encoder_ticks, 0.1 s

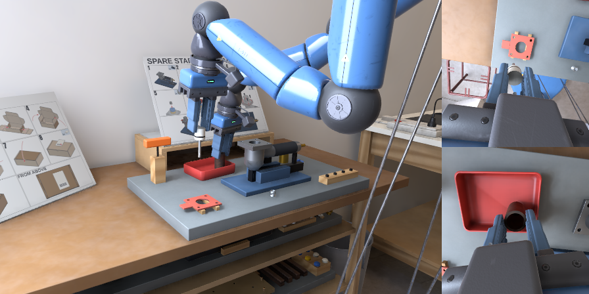R joints -33 44 27 -4 -60 19, 598 103 95, 19 5 -98, 27 -96 1, 31. L joints 18 -6 127 4 -110 -17, 401 303 238, 20 -1 -98, -2 -100 0, 23. Torso joints 845. Base. Camera -310 746 419, 79 -56 -27, -57 -82 2
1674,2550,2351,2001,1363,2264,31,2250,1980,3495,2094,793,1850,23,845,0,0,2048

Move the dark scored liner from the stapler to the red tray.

1674,2546,2359,2001,1359,2264,50,2250,1980,3495,2094,793,1851,0,845,0,0,2048
